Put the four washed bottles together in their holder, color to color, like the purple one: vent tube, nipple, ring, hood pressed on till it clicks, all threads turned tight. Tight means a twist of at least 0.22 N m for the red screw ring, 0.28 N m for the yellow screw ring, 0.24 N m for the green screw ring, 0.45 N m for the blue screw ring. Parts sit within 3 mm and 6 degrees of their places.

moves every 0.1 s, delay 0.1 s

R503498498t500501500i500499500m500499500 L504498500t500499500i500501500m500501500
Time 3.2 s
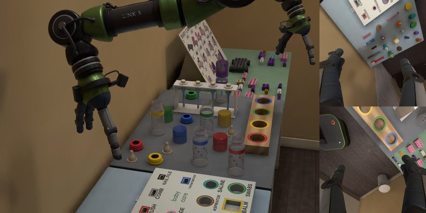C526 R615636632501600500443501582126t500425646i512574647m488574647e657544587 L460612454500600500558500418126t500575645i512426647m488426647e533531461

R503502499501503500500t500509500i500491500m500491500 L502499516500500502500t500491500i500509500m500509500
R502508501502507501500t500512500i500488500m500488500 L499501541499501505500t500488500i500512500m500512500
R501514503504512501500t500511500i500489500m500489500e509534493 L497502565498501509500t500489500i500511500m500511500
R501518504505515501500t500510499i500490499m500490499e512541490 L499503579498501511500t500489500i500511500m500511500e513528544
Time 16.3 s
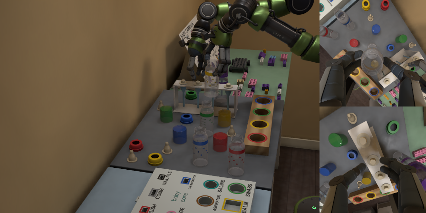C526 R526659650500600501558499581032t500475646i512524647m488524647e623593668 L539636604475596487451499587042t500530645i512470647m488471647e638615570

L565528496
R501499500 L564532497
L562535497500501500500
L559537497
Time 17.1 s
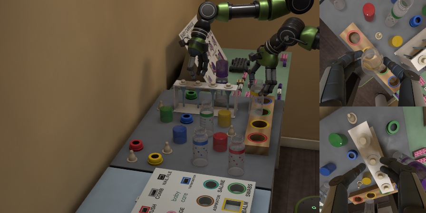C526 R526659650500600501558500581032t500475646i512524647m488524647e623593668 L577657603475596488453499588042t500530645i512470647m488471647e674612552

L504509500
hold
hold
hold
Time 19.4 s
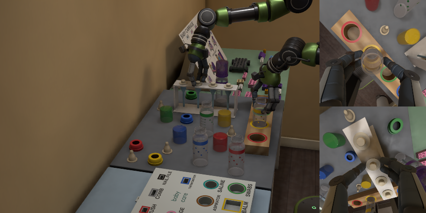C526 R526665650500600500558500581032t500475646i512524647m488524647e621592668 L579672602476596487453501588042t500530645i512470647m488471646e676611551

Rt500505500i500494500m500494500 Lt500501500i500499500m500499500
Rt500505500i500494500m500494500 L502496500t500502500i500498500m500498500
Rt500505500i500494500m500494500 L502483500t500503500i500497500m500497500
Rt500505500i500494500m500494500 L501466499t500504500i500496500m500496500
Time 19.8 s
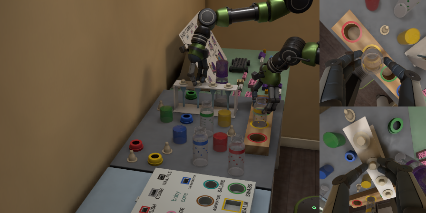C526 R527665650500600500558500581018t500482646i512517647m488517647e622592668 L579672602477596487453501588046t500532645i512468647m488469647e676611551

Rt500501500i500497500m500500499 L496448497t500505500i500495500m500495500
Rt500504498i500496498m500496498 L490439492500500499500
Rt500509496i500493497m500493497 L479441483501501497500
R501496500t500512495i500491496m500490497 L468450473502501495500
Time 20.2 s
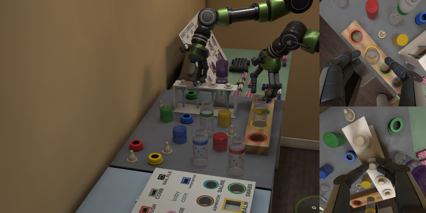C526 R527665650500600500558500581016t500483646i512515647m488516647e622592668 L578656600477596487454501589055t500537645i512464647m488464647e676612552

R501479500 L457467464503502494500
R501459500 L449482459503502494500
R501440500m500490496 L446495457503502494500
R502431500 L444502456503502494500
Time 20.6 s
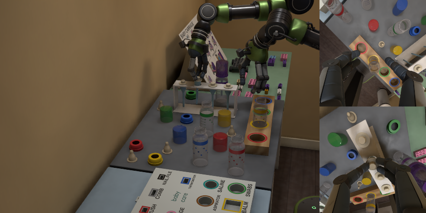C526 R526658650500600500558500581015t500484645i512515647m488516647e623593668 L564646589483598491455500590056t500537645i512464647m488464647e665615562

R503428499 L444507457503501494500
R505429497 L443509457503501494500
R513434489 L443510458503501494500
R523442480 L443510458503501493500
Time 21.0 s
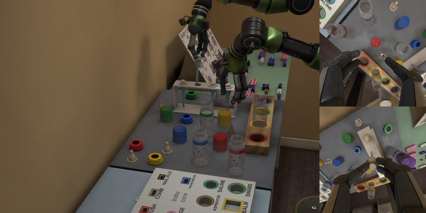C526 R527635650500600500558501581015t500484645i512515647m488516647e623594668 L545648575490599495457500590056t500537645i512464647m488464647e645616565

R536457468 L445511458503501493500
R545472459 L448513458503501494500
R551486454500501500500 L459519466502501496500
R554495452 L472525476
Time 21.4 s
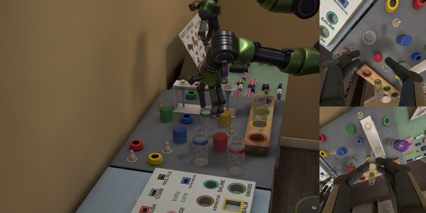C526 R538621639500600500558500581015t500484645i512515647m488516647e627597664 L527652560498600499458500591056t500537645i512464647m488464647e622611561

R554500452 L486521488500500499500
R555503453500501499500
R554505453
R554507453500501499500
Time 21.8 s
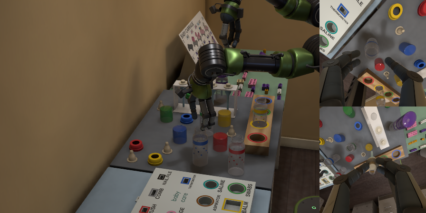C526 R555621624499600500559500580015t500484645i512515647m488516647e639604659 L522659556500600500458500591056t500537645i512463647m488464647e614608557

R553508452500501500500
R552510453
R543516462500501500500
R532521472
